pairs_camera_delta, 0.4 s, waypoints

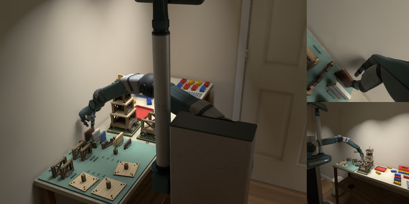R -336 123 1678, 11 78 62, -90 -18 39, 6, tips 15 32 125, 16 62 126, 6 44 74. Base. Camera 931, -3 -90 -44

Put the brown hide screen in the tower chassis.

position x=-6 y=+12 z=+10 rotation rx=-0.3 ry=+0.2 rz=+0.3 grip=-1 thumb thumb_x=+0 thumb_y=+0 thumb_z=+0 index index_x=+0 index_y=+0 index_z=+0 middle middle_x=+0 middle_y=+0 middle_z=+0 | base forward=+0 left=+0 turn_left=+0.0
